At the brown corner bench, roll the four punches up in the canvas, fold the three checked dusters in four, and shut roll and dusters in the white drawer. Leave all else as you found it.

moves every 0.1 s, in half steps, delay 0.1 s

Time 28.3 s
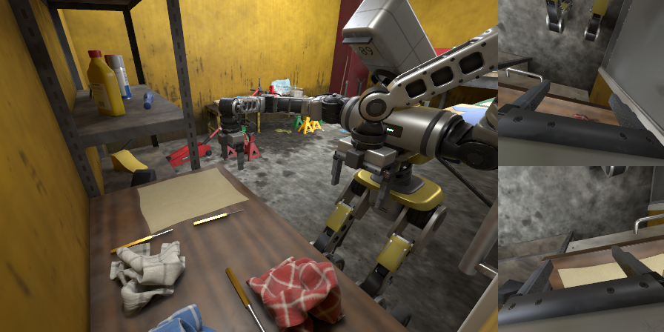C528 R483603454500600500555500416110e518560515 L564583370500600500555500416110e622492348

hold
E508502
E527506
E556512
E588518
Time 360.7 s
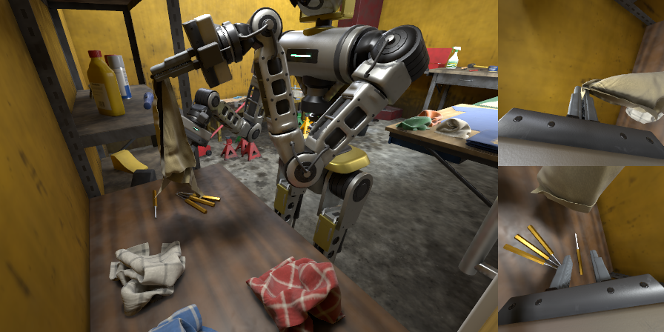C528 R445577405456573448433435464035e498579485 L456512364409531475527594519002e529563371

R507494500515482526500 L486506508516492505500e500502507
R508494498516482524500 L487506506517492506500e501502506
R508492498516480524500 L486506503517492506500e501500498
R508492498513480525500 L485506505517492506500e500500493
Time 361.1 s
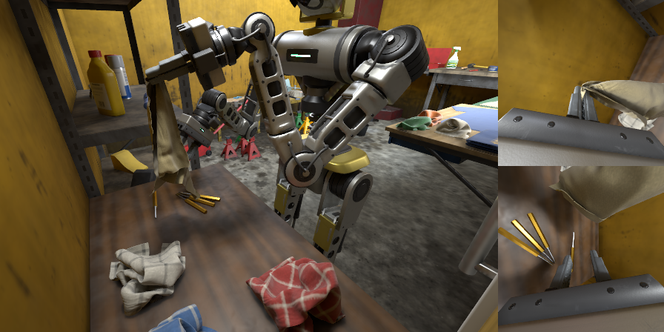C528 R447576405449570450455429446035e494577490 L453513365409531473521592534002e529563372

R507492497513482525500 L487504506515492507500e499500502
R508492495515482526500 L487506506516492505500e500502512
R509494496515480526500 L486506508517492506500e500500504
R508494498516480524500 L487506506517492506500e499498494
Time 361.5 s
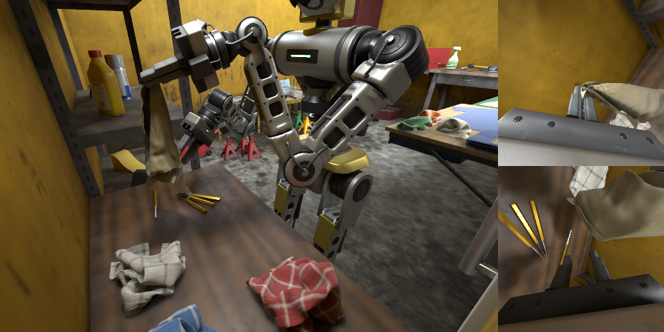C528 R448574404444566449475428435035e492576492 L450514366409531471516588545002e528563373

R508492498516482524497 L487506506516494505500e499500502
R508492498515482526500 L487506506516494505500e500500512
R508492498513480525500 L487506506516492505500e500500504
R508492498514480523500 L487506506516492505500e497498493
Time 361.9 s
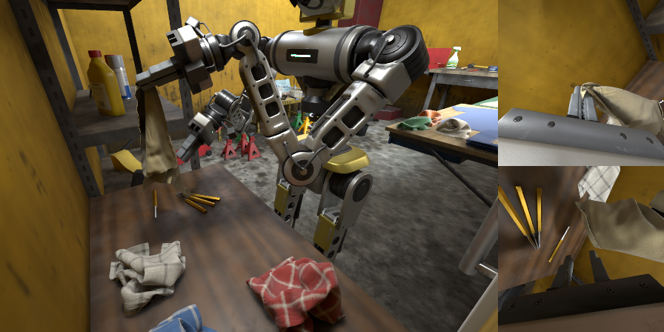C528 R450573404439560448499434425032e489573495 L447516368410531470509582556002e528563373

R508494495516482524500 L488506504517492506500e497500501
R509494494515482526500 L488506504517492506500e499500513
R509492496515480526500 L487504506515492507500
R511492497516480524500 L486506508515492507500
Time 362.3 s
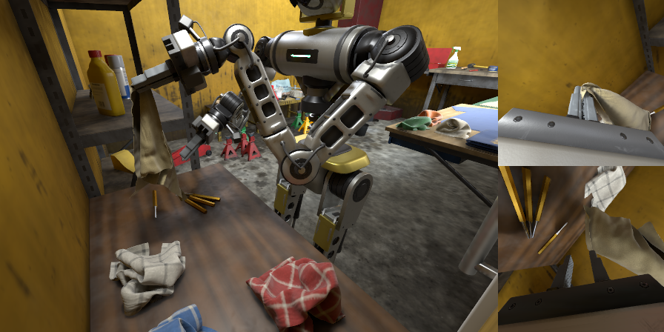C528 R452571403436554445525447419032e485570499 L444517369410531468501574568002e528563375

R509492496516482524500 L486508508517492506500
R509492496513482525500 L487506506517492506500
R509492496513480525500e480484513 L488506504516492505500
R509492496515480526500e478484512 L487506506516492505500
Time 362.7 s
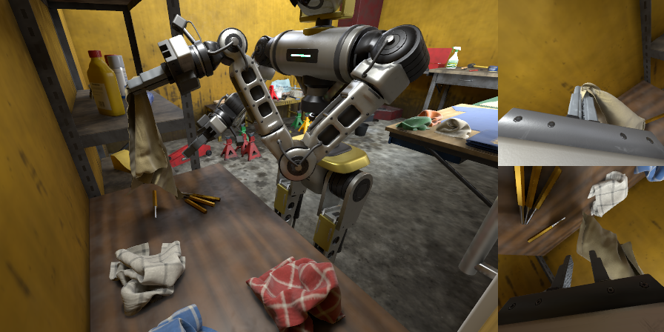C528 R454569402435548442545463419032e481567501 L441519371411531466494565576002e527563381

R509492496516482524500e482486510 L487506506517492506500e495496504
R509494496516482524500 L487506506517492506500e496496502
R509494496514482523500 L488506504516492505500
R508494498512484519500 L490504505511494505500
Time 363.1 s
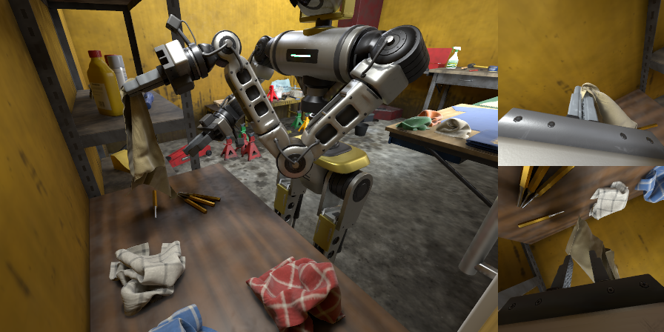C528 R456567401435543438562483423032e478564503 L438520372412531465486554583002e526562383

R507496497508488514500 L492502505510496504500
R504498498505494508500
L500502500
hold
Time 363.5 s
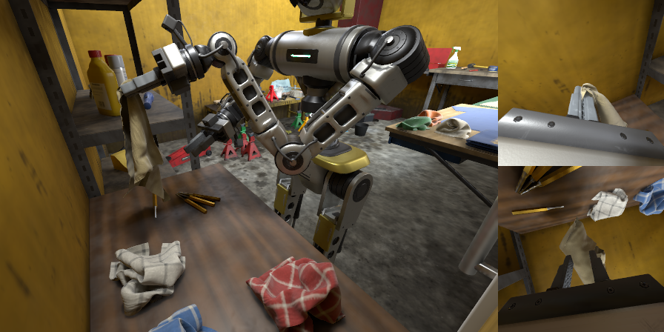C528 R457567401436541435568493427032e477563504 L437520373412532464483549586002e526562385

L500500500
hold
hold
hold
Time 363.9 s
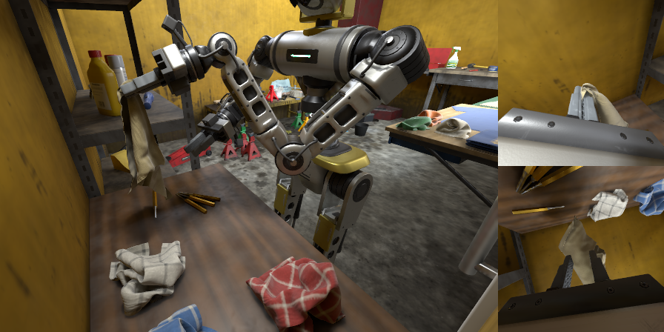C528 R457567401436541435568492427032e477563504 L437521372412532464483549586002e526562385

hold
hold
hold
hold
